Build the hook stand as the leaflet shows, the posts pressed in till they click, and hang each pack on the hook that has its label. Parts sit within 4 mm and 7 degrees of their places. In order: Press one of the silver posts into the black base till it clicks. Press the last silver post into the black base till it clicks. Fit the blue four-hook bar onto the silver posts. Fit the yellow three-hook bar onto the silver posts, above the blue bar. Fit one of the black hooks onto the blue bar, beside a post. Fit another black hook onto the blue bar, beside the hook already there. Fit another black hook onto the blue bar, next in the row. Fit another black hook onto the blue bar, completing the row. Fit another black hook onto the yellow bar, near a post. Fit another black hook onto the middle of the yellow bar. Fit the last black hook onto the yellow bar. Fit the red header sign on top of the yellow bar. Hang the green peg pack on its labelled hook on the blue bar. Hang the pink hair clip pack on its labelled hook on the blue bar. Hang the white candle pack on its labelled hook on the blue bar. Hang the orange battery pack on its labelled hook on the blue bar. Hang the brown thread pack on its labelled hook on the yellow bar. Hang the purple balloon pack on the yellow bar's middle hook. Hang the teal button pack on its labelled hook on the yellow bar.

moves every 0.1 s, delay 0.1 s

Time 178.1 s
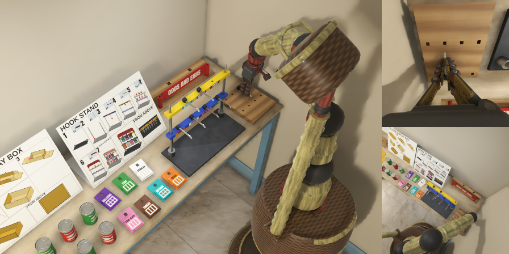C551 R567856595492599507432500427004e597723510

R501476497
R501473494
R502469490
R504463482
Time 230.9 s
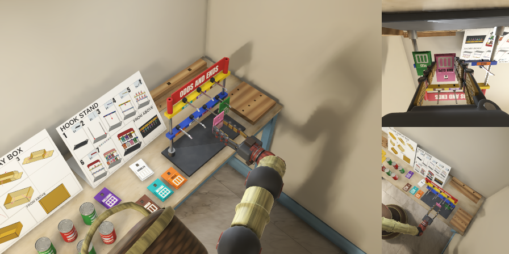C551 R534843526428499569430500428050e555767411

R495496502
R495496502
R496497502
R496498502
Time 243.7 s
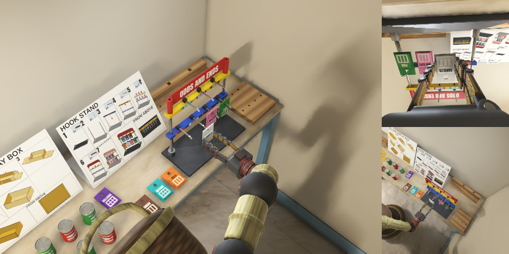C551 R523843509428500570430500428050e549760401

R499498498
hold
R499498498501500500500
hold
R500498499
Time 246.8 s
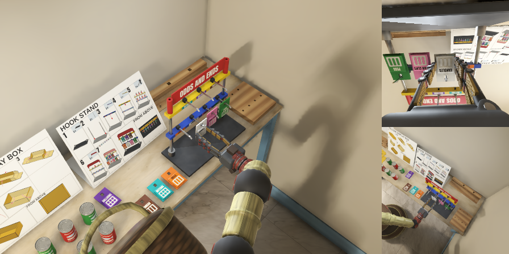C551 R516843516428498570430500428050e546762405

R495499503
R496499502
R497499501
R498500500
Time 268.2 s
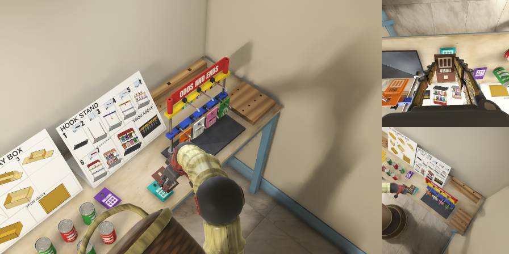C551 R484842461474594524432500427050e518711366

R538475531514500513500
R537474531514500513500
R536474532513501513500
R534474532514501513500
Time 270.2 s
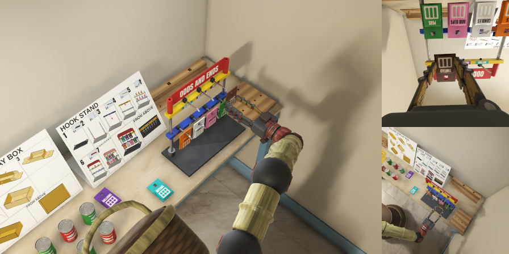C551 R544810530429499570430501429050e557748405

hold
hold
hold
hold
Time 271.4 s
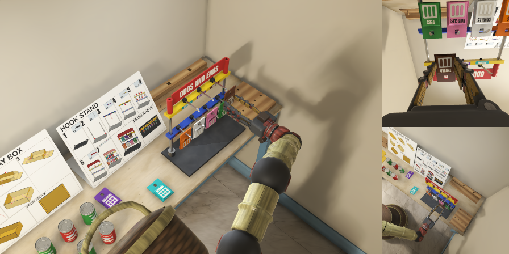C551 R543810530428499570430500428050e557748405

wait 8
R499498499
R497498501
R495498502500500501500
R494498502
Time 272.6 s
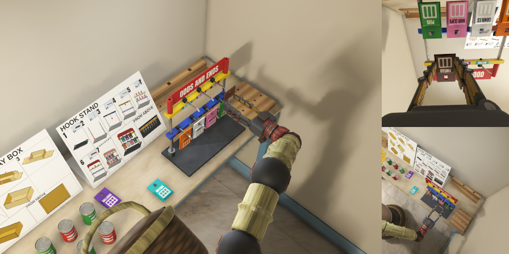C551 R543810531428499570430500428050e556748406

R495498502
R496497502
R496497502
R496496502
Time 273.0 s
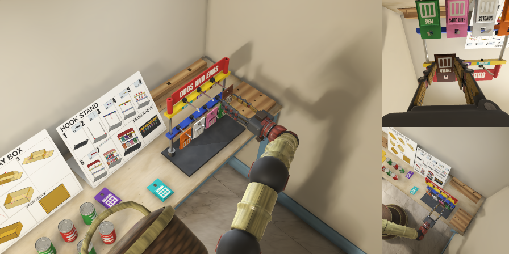C551 R541810532428499570430499428050e556749406

R496496502
R496496502
R496496502
R496497503
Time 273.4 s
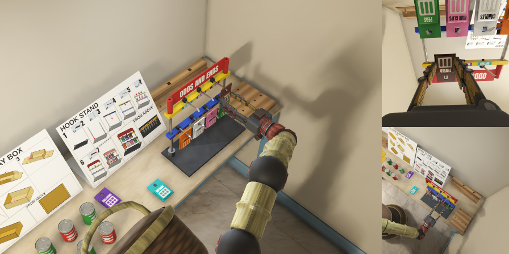C551 R539810534428499570430499428050e555749407

R495498503
R495498502
R495498502
R496499502
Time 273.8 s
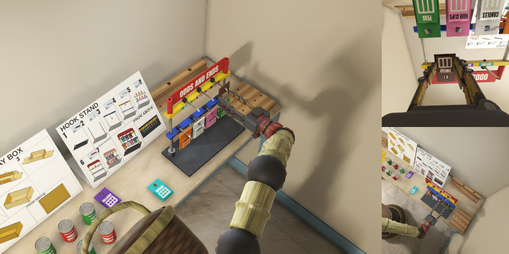C551 R537809536428499570430499428050e554749408

R496500503
R496500503
R496499503
R496499502
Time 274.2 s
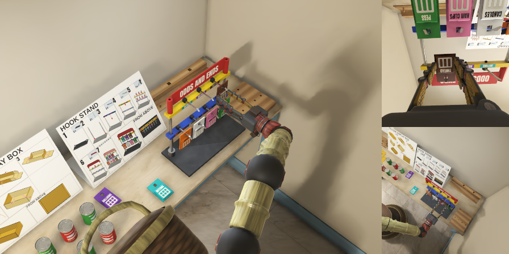C551 R536810538428499570430499428050e553750409

R496499501
R497499500
R498499500
hold
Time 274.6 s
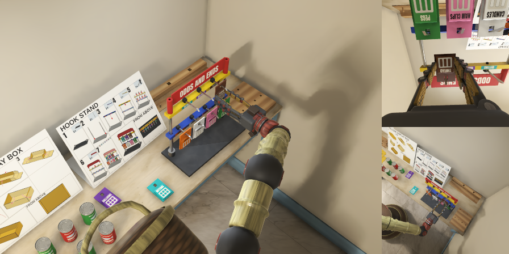C551 R534811539428499570430499428050e553751410

R499498499
hold
hold
R500497498500500500510
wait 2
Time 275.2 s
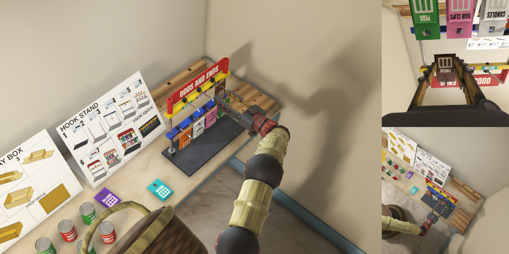C551 R534811539428499570430499428050e553751410

R499498499
hold
hold
R500498498
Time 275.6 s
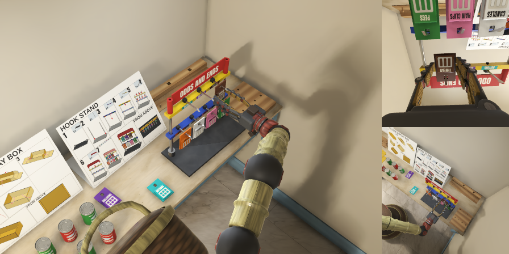C551 R534811539428499570430499428060e553751410

R505498493
R512498486
R517499476499500499500
R516500467498500497500
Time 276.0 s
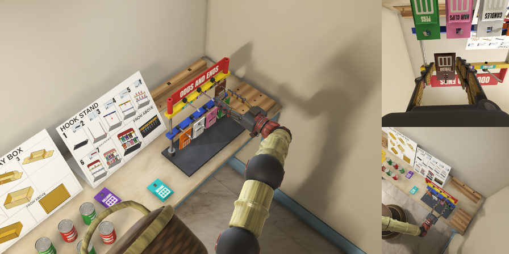C551 R537811535429499570430499429060e554749407

R498500463494499493500
R476502462490499489500
R460503464489499486500
R456504465488498486500
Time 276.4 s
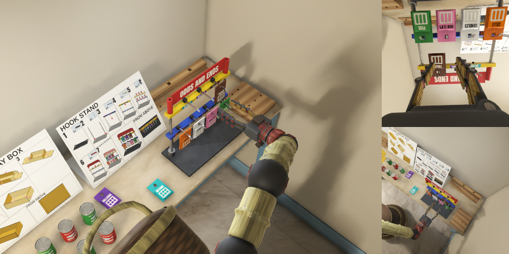C551 R536812522429511569430500428060e551740397

R457505467487498486500
R458504468487498486500
R457504467488498486500
R457504466488499486500
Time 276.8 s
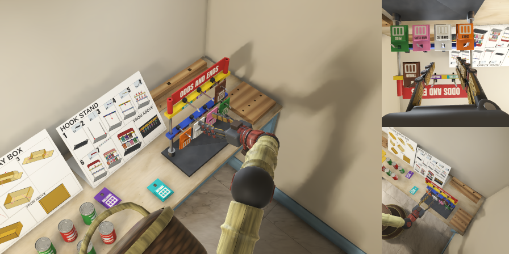C551 R515815507434540563432502427060e536725379

R458505466488499486500
R458507467488498487500
R459511468488498487500
R459514469488498487500
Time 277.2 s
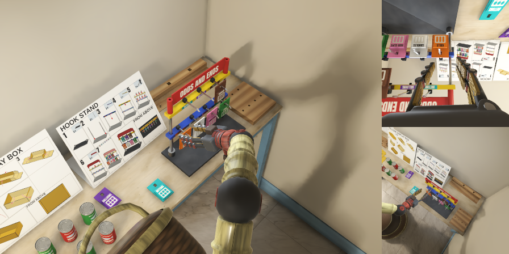C551 R497818493443563553433502426060e527717367

R459516469489499488500
R460519470489499489500
R461522470489499489500
R462523471490499489500
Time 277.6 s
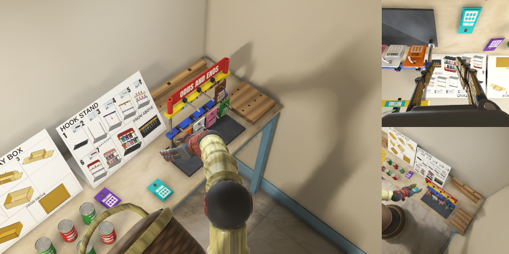C551 R480827480456580541434503425060e521713365

R461523473490499489500
R460522474490499490500
R458521475490499490500
R457521476490499490500
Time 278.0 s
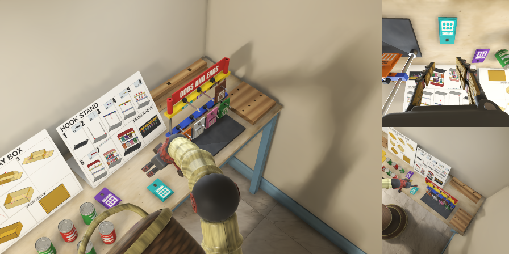C551 R465836470468590530436503424060e515712369

R457519478490499490500
R457519479490499490500
R456518480490499490500
R456518481490499490500
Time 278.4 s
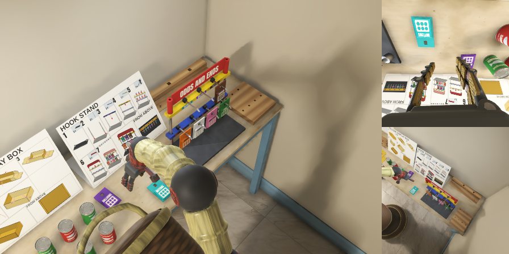C551 R444846460485598515437502422060e498717379

R461517482492500491500
R467514485493500493500
R476509488494499495500
R484506492496499497500
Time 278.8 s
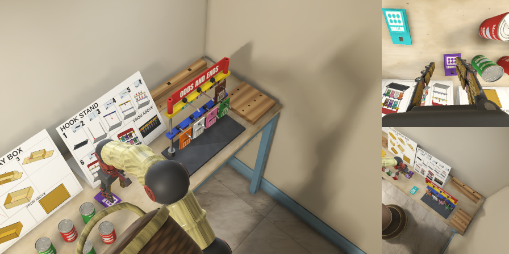C551 R428853453498600503438501422060e485724385

R492502496498500499500
hold
R501498500
hold
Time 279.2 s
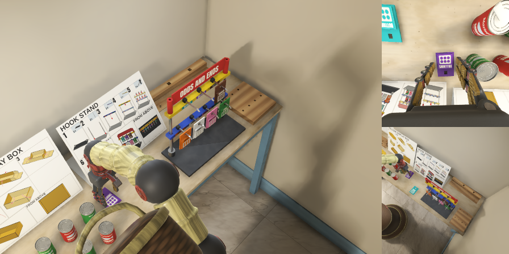C551 R424855451501600500438501421060e482725386

hold
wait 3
R502498500
R502498501
hold
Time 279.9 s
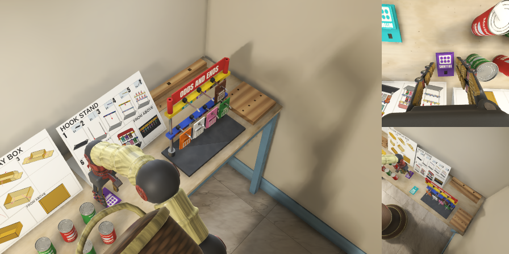C551 R425855451500600500438500421060e483725386

hold
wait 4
R501505500
R499511501
R499517501
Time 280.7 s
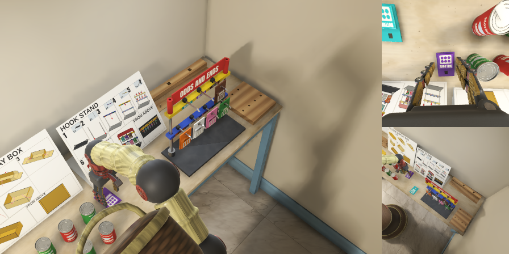C551 R425856452500600500438500421060e482726388

R500517500
R501514499
R501508500
R501504500
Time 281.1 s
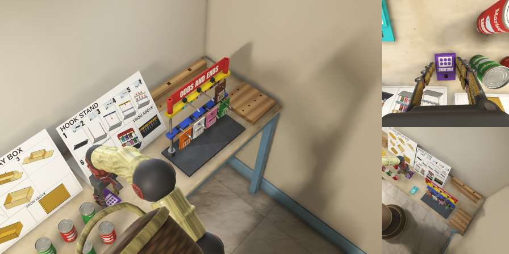C551 R424863452500600500438500421060e479729390

hold
hold
hold
R501498499500499500487
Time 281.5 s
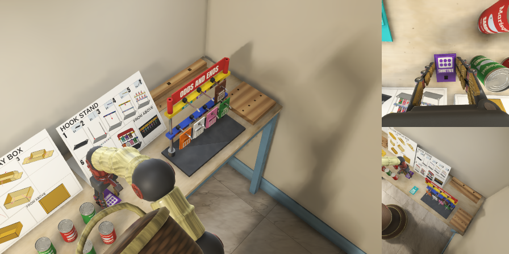C551 R424864452500600500438500421060e479729390

hold
hold
hold
hold
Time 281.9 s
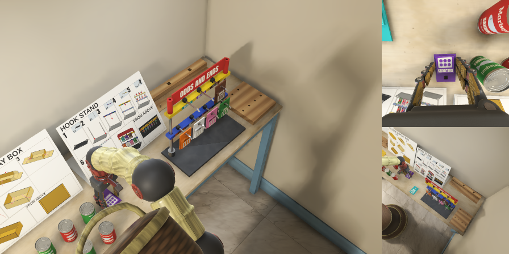C551 R424864452500600500439500421055e479729390

hold
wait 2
R502499500500500500496
R502493500
R502484500
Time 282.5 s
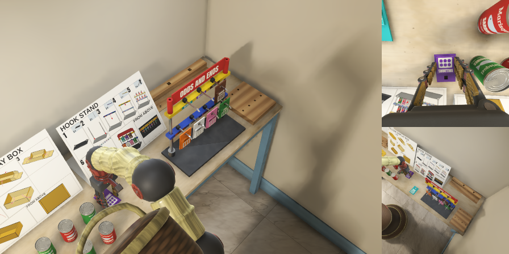C551 R424864452500600500439500421050e480729390

R507474503502501502500
R516468507504501504500
R528468513506500508500
R537471518508500510500
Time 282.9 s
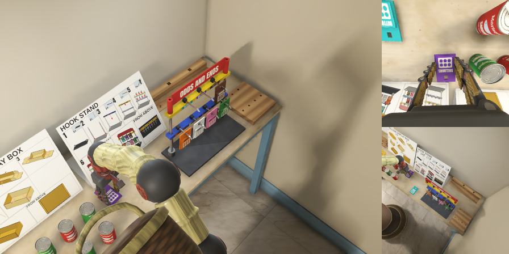C551 R428854454496600504438501421050e489722384

R543473520510501511500
R543473521510501511500
R543473521510501511500
R543473522510501511500
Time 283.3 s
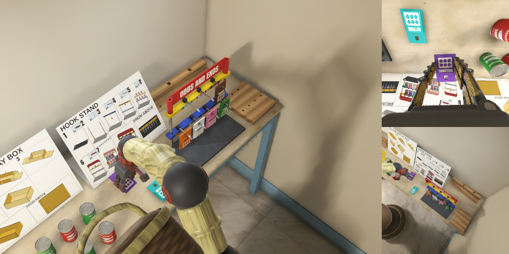C551 R445843463479596518438501422050e505714375

R544473521511501511500
R544473520511501511500
R545475519511501512500e523496484
R547477517511501512500
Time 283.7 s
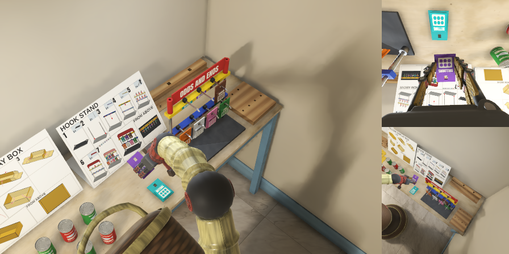C551 R464832472463587533436502423050e517711366

R549482513512501513500
R549484509513501513500
R549487508513501513500
R548488510513501513500
